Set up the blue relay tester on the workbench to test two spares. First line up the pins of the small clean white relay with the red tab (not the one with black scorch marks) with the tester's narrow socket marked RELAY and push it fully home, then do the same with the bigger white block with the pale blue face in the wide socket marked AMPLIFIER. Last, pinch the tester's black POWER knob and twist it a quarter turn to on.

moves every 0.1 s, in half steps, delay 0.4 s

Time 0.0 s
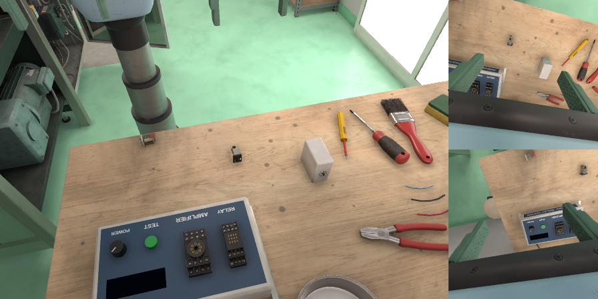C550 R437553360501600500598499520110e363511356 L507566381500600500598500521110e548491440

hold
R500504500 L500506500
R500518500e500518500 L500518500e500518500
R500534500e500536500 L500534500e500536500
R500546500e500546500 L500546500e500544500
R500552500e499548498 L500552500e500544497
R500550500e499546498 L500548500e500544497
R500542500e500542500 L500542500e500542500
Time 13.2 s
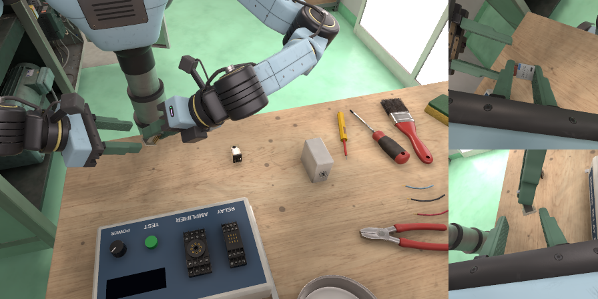C550 R451605347567561542543514411046e346574355 L459608351420558514555563555027e542589405

R585460514484542515506 L556500425525456480500
R570466511487538513500 L556498425525456480500
R553474506490530510503 L557498424525456480500
R537482504493520508500 L557500427525456480500
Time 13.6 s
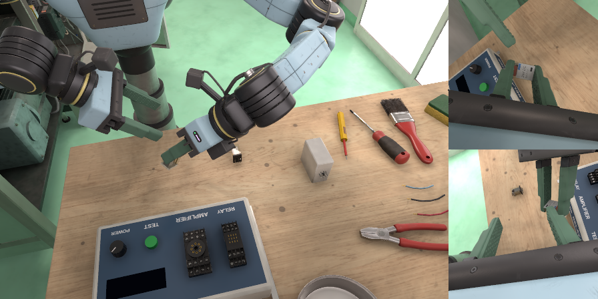C550 R467595349567573513512506401066e354556352 L470608335425566502542544579027e543582402

R520490502495512504500 L555500428525456480500
R508494501 L554500429524458481500
L546508438522462483500
L537524453519468485500
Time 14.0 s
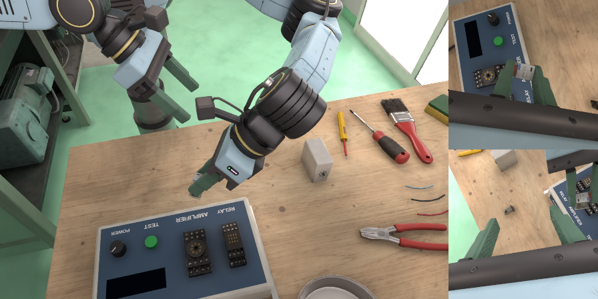C550 R482588352560579490487497401075e372537354 L483608319436577493517522596027e538575395

L523534471513476487500
L511534489507486492500
L503524498
L500512500502498499500
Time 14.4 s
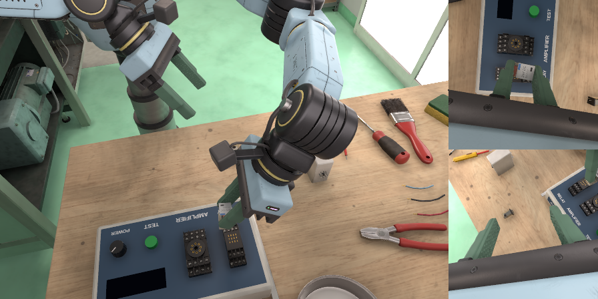C550 R483587352559579486484495401075e377534355 L494609305449586491488504599027e527567386

hold
hold
hold
L500502500
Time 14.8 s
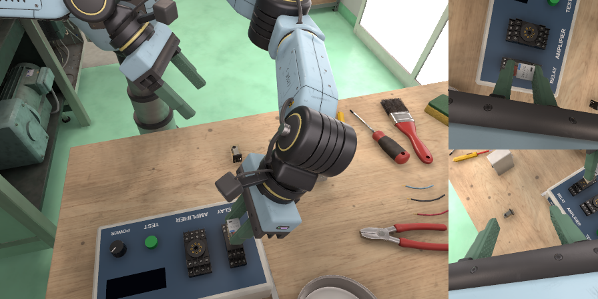C550 R483587352559579486484495401075e377534355 L497615302454588491479500598027e520567382

L498506501498502501500
L497510502
L497512502
L498512501
L500512500
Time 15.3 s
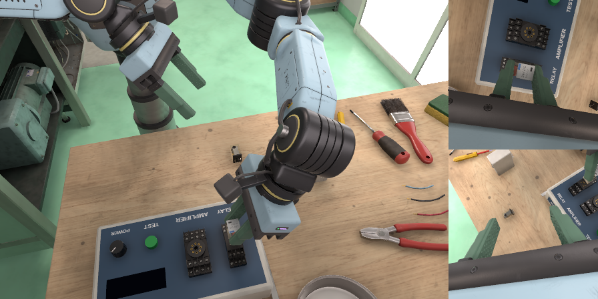C550 R483587352559579486484495401075e376534355 L497615302455589491479499598027e520567382

L500510500
L498510501
L498510501
L501512502
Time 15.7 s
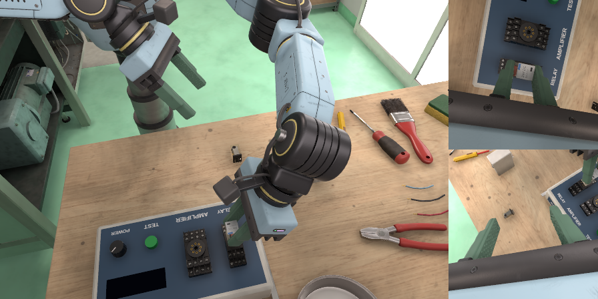C550 R483587352559579486484495401075e377534355 L496618303454588491480500598027e520569383

L500512500
L500518500
L500522500
L500528500
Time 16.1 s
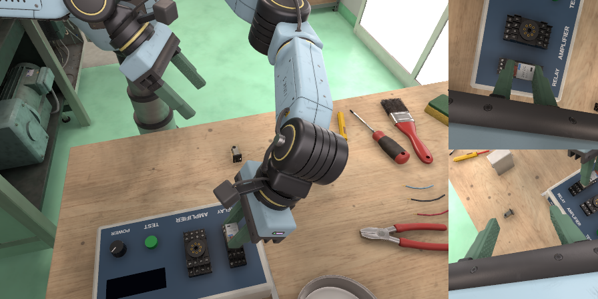C550 R483587352559579486484495401075e377534355 L496620303454588491480500598027e520570383

L500532500
L500536500502500499500
L500540500
L498546501
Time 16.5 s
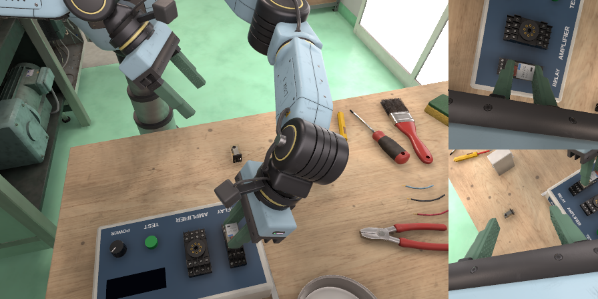C550 R483587352559579486484495401075e377534355 L496620303453588490480501598027e520570383

L498550501
L502504496500500500500
hold
hold
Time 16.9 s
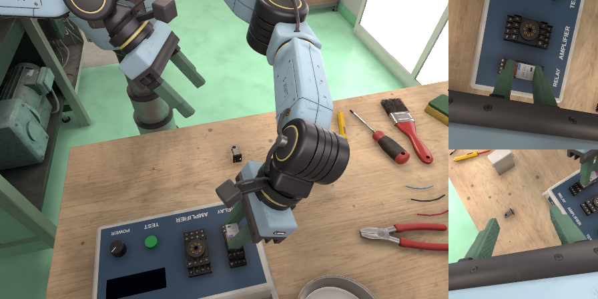C550 R483587352559579486484495401075e377534355 L496620303453588489480501598027e520571382

hold
hold
hold
L502498496
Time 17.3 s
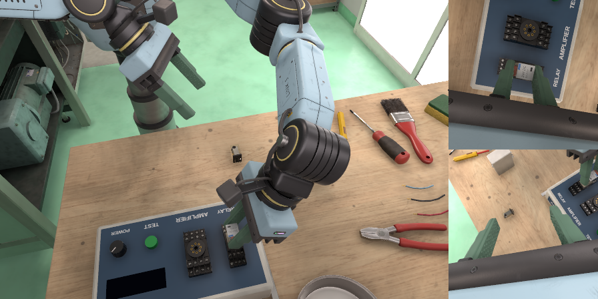C550 R483587352559579486484495401075e376534355 L496620303452587489480501598027e521571383

L502492496
hold
hold
hold
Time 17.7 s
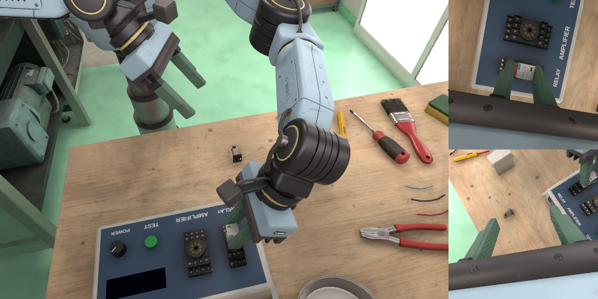C550 R483587352559579486484495401075e377534355 L496620303452587489480501598027e521571383

L500500500
hold
hold
hold
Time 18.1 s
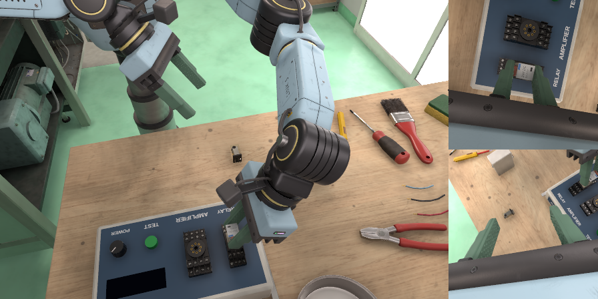C550 R483587352559579486484495401075e377534355 L496620303453587489480501598027e521571383

L500500500500500500520
hold
hold
hold
L504492499499502498500
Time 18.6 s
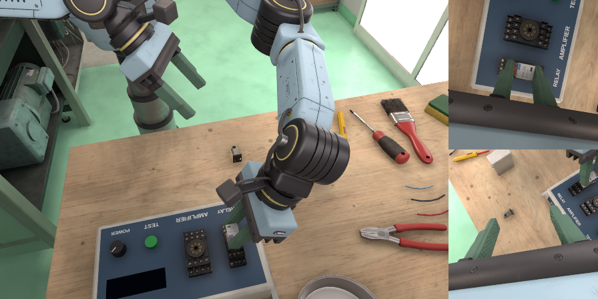C550 R483587352559579486484495401075e377534355 L496620303453587489480501598027e522571383

L513470500498506497500
L527454509492512493509
L545454528484524487500
L558466548479536481516
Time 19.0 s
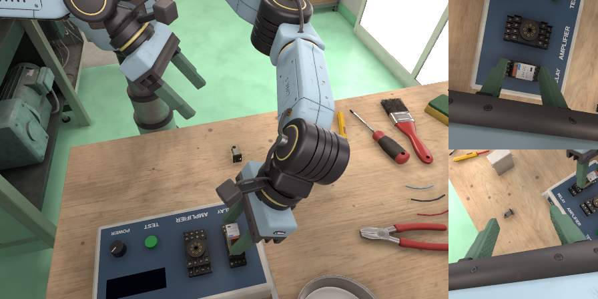C550 R483587352559579486484495401075e377534355 L496620303453587489480501598047e522571383

L567482562476546476500
L567494569475552471506
L567498572476556470500
L565498569478556472500
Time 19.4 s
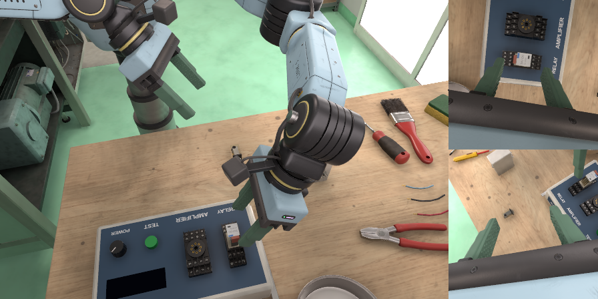C550 R483587352559579486484495401075e377534355 L502612306457589488491508599056e528567387

L562498566480554472500
L563498567484554470500
L565498569485556468500
L565496569488556469500
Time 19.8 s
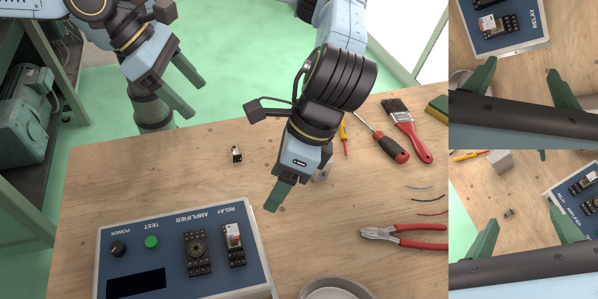C550 R483587352559579486484495401075e376534355 L516610320471595484531525592075e546565402

L566496570491556466500
L563500567492552468500
L553506555495544474500
L538514539498536478500
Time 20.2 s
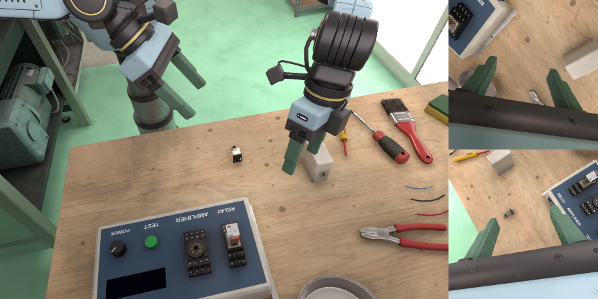C550 R483587352559579486484495401075e376534355 L530610335486597480571524567075e558564418

L522522521498526484500
L509524508498514491500
hold
L500504500502502499500
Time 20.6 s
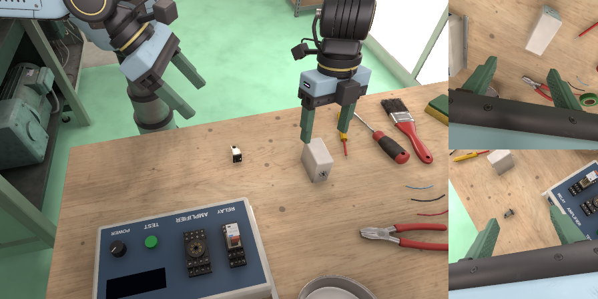C550 R483587352559579486484495401075e376534355 L543610349501597476594508533075e564563434

hold
hold
L497520500
L496542498
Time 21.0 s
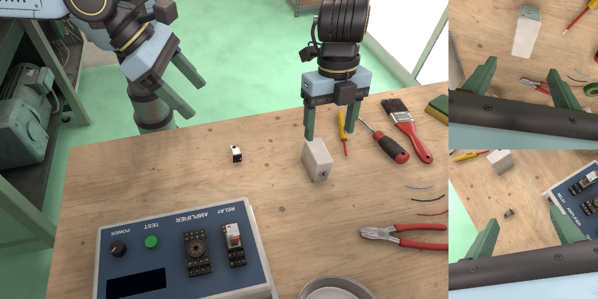C550 R483587352559579486484495401075e377534355 L546614353505597474598500521075e565564438

L495560497
L497566492499500498500
L500568490
L503562488
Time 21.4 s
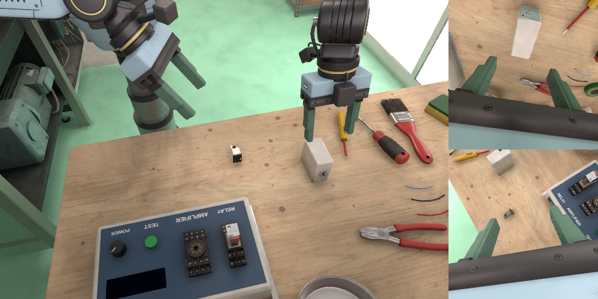C550 R483587352559579486484495401075e377534355 L546615352505597475598500520075e565564438

L501548489e496510488
L501534492e497502490
L502518496e498502494
hold
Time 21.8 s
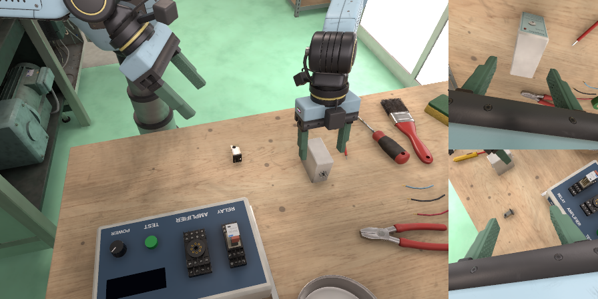C550 R483587352559579486484495401075e377534355 L545629351506597475598499520075e564568436

hold
L499498498500500500460
L499498498500500500460
L500500500500500500460
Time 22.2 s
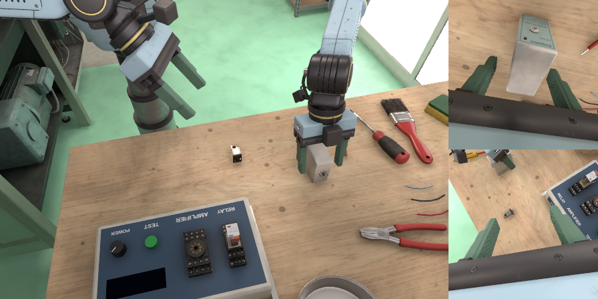C550 R483587352559579486484495401075e377534355 L546637349506597475598500521075e563570433

L500500500500500500460
L500500500500500500460
L500500500500500500490
L500500500500500500490
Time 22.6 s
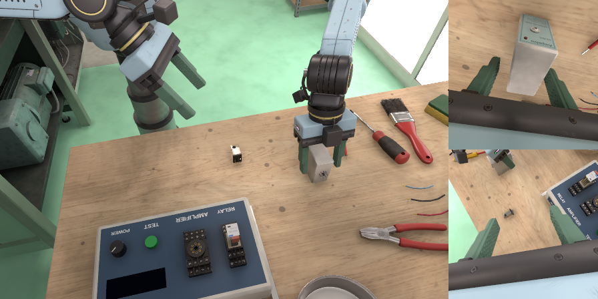C550 R483587352559579486484495401075e377534355 L545637349506597475598500521060e563570433

L500500500500500500490
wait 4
R502502499 L498480501502498503500
R503504500 L496460501505496506500
R503504500 L486442501511490514500
R503504500 L475440504519482521500
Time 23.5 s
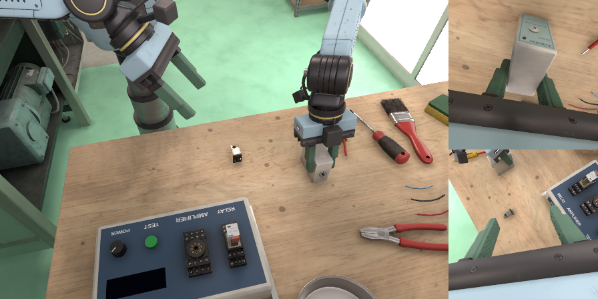C550 R483587352559579486484495401075e377534355 L546637349506597474598500521038e563570433

R503506498 L461452503527476527500
R503506498 L450474504530474532500
R504506499 L446484502532474534500
R504506499 L445486505532472534500
